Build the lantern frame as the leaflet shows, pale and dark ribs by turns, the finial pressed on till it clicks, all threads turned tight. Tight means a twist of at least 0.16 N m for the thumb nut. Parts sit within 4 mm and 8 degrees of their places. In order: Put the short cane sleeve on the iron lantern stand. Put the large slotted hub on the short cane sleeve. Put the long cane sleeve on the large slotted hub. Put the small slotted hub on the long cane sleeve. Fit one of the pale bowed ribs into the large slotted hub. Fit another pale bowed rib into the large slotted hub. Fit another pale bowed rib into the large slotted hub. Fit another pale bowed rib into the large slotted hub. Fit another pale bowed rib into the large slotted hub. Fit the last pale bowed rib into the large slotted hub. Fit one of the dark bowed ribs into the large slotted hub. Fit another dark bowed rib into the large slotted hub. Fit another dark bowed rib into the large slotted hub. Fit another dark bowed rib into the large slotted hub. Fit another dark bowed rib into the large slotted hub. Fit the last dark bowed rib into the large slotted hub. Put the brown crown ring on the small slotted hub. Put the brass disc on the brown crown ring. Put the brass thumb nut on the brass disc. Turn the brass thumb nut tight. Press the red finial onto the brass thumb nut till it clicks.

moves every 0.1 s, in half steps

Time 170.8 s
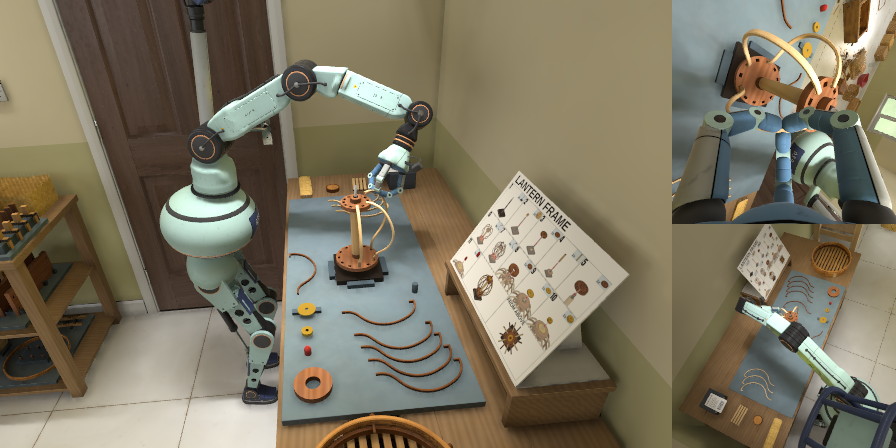C532 R529651531450577461415448505006t500489630i508502630m488506632e479578573

R500504500
R500506500
R500508500
R500508500
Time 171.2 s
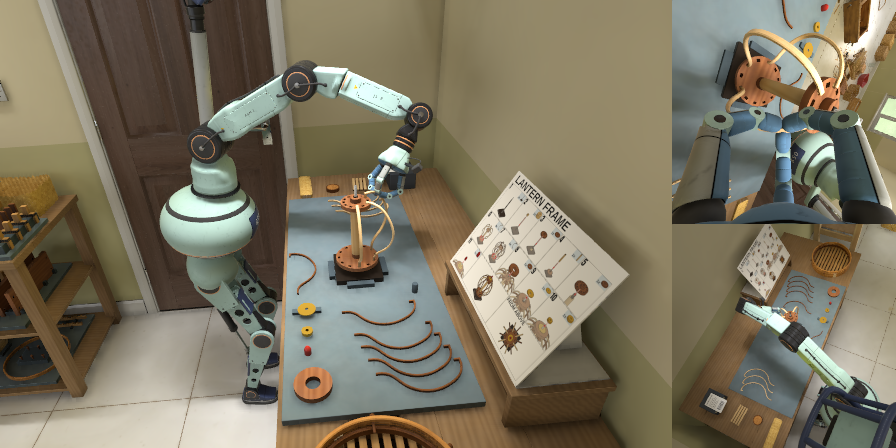C532 R529652531450577461415448505006t500489630i508502630m488506632e479578573

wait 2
R500500500
hold
Ri494502497m509494493
hold
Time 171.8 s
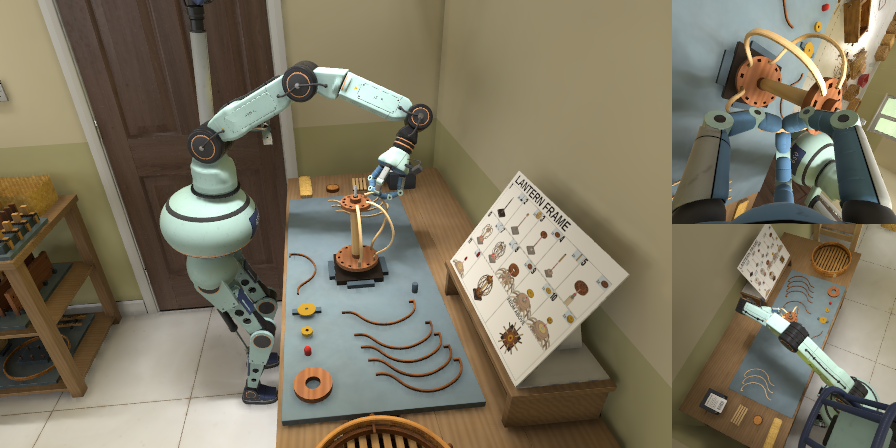C532 R529653531450577461415448505006t500489630i508502630m488506632e479578573

hold
R500504500
R500508500500502500500
R500508500
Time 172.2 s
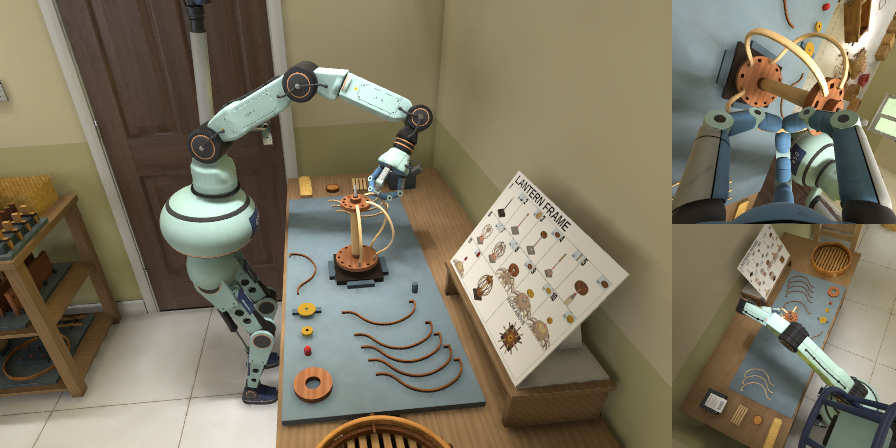C532 R529654531450577461415448506006t500489630i508502630m488506632e480579573

R500508500t500502499i496501498m507496495
Rt500501500i498500500m503498499
Rt500499500i501501500m499500500
Rt500497500i503502500m497501500
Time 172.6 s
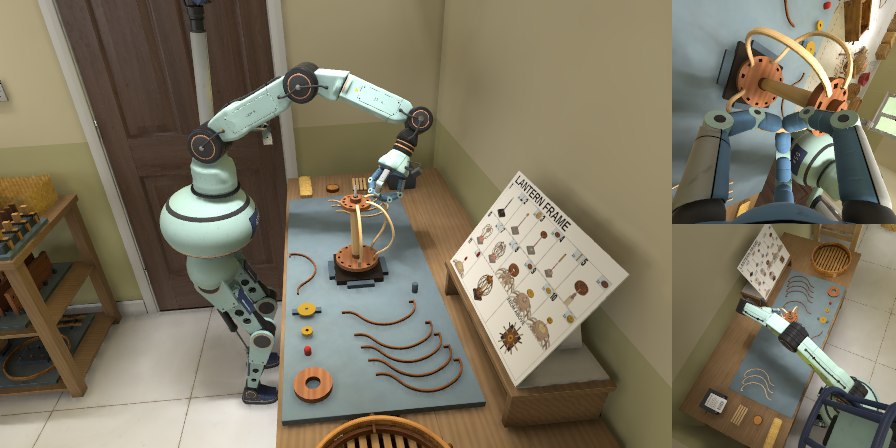C532 R529655531450577461415448506007t500488631i508502630m487506633e480579573

Rt500495500i505503500m496502500
Rt500493501i508506502m496503500
Ri506506502m497503500
Rt500497501m499502500
